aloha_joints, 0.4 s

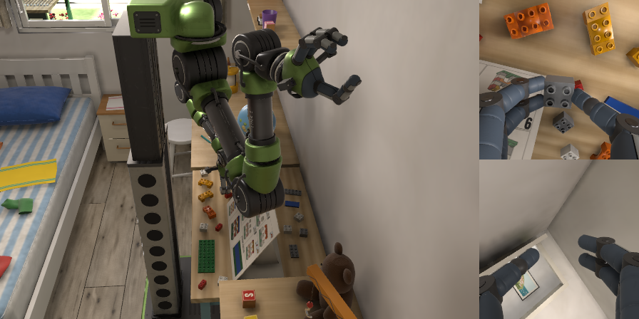R joints 66 55 138 11 -109 18, 308 -686 1037, 33 -78 53, -49 34 80, 44, tips 0 -31 146, 12 29 146, -12 29 146. L joints -60 -24 95 -12 -108 -20, 158 118 90, -3 -2 -100, -17 99 -2, 25, tips 0 21 144, 12 -22 146, -12 -22 146. Torso joints 817. Base. Camera 108 -1271 1305, 7 79 -61, 100 -7 2
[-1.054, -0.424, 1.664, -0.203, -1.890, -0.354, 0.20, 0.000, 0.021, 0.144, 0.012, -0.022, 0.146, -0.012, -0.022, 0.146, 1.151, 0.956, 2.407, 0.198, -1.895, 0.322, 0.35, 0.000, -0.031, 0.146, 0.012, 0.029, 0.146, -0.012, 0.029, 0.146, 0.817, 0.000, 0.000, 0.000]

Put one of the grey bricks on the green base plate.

[-1.267, -0.213, 1.492, 0.166, -1.926, 0.189, 0.09, 0.000, 0.002, 0.137, 0.012, -0.003, 0.139, -0.012, -0.003, 0.139, 1.151, 0.955, 2.407, 0.199, -1.894, 0.322, 0.35, 0.000, -0.030, 0.145, 0.012, 0.030, 0.147, -0.012, 0.030, 0.147, 0.817, 0.000, 0.000, 0.000]
